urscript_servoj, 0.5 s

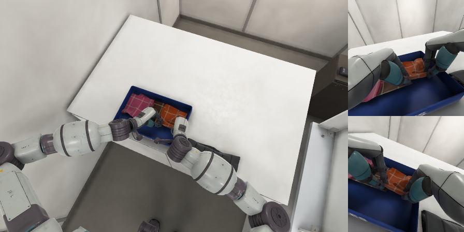R joints 88 20 -76 110 23 -79 82, 685 175 843, 7 26 -96, 99 8 9, 0, tips 21 48 155, 25 68 156, 9 56 78. L joints 82 75 -73 122 33 -35 82, 676 267 852, 19 -42 -89, -98 -7 -17, 0, tips 21 -46 155, 25 -66 155, 9 -56 79. Torso joints 407. Base. Camera 419 6 1847, 30 20 -93, 45 -89 -4
servoj([1.5283, 0.3454, -1.3248, 1.9130, 0.4080, -1.3874, 1.4366]) # right
rq_move(255) # right
set_thumb([0.021, 0.048, 0.155]) # right
set_index([0.025, 0.068, 0.156]) # right
set_middle([0.009, 0.056, 0.078]) # right
servoj([1.4257, 1.3142, -1.2759, 2.1371, 0.5837, -0.6079, 1.4263]) # left
rq_move(255) # left
set_thumb([0.021, -0.046, 0.155]) # left
set_index([0.025, -0.066, 0.155]) # left
set_middle([0.009, -0.056, 0.079]) # left
set_torso([0.407])
set_base([0.000, 0.000, 0.0000])

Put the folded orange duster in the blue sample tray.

servoj([1.5289, 0.3444, -1.3204, 1.9132, 0.4261, -1.3954, 1.4340]) # right
rq_move(222) # right
set_thumb([0.022, 0.034, 0.153]) # right
set_index([0.023, 0.084, 0.155]) # right
set_middle([0.009, 0.055, 0.090]) # right
servoj([1.4593, 1.3201, -1.3068, 2.1373, 0.6240, -0.6059, 1.4044]) # left
rq_move(218) # left
set_thumb([0.021, -0.034, 0.153]) # left
set_index([0.022, -0.086, 0.155]) # left
set_middle([0.009, -0.054, 0.093]) # left
set_base([0.000, 0.000, -0.0001])
